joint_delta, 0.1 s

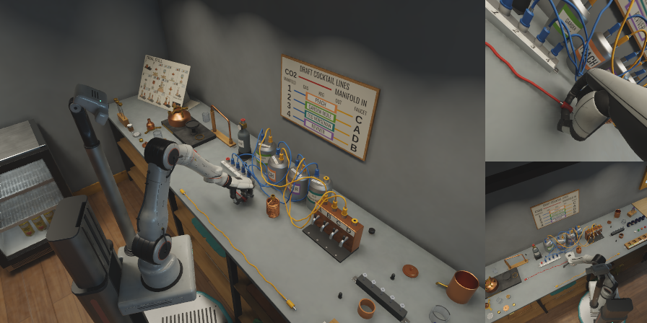R joints -52 21 122 -93 29 95, 481 387 812, 13 -13 -98, 91 40 7, 3, tips 24 48 154, 26 82 156, 9 64 89, -14 61 79, -31 60 72. Torso joints 465. Base. Camera 301 -844 2029, 12 78 -61, 98 -19 -6

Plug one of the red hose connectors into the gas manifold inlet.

R495465558492534535497t501512495i502489494m500500501r500500500l501500500 B500500500
